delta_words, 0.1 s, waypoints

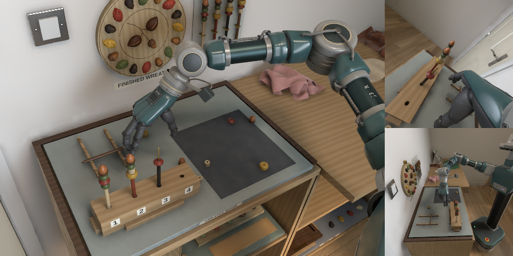R -63 636 654, 0 100 0, -85 0 -52, 96, tips 16 -12 123, 24 106 124, 6 106 125, -10 40 66, -21 39 59. Base. Camera 785, 3 67 74, 100 -5 0

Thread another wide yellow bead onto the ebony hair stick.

R left 5 down 10 away 20 tipleft 1 close 20t499518502i500487501m501488500r500500500l501500499 B500500500
